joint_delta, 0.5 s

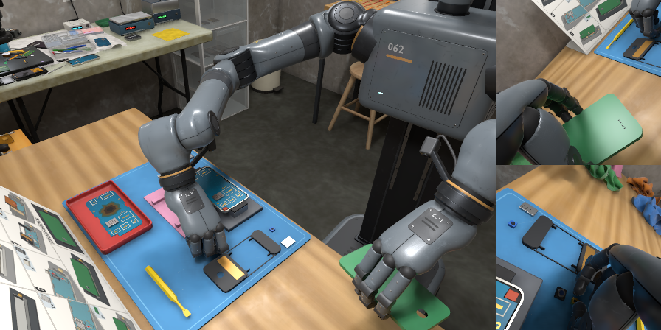R joints 58 48 -47 81 93 -72 -40, 648 -146 807, -2 -7 -100, 24 97 -7, 0, tips 17 35 108, 25 58 109, 6 44 75, -13 40 66. L joints 61 76 -50 105 -102 63 -155, 570 164 911, -1 1 -100, -94 34 1, 67, tips 17 -6 124, 28 -90 125, 6 -90 125, -16 -90 121. Torso joints 521. Camera 933 226 1355, -58 -54 -61, -67 74 -1

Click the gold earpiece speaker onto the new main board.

R498500500500499501498500t500500500i500500500m500499499r500500500 L500500500500500500500485t500487500i502507500m499505500r498501500
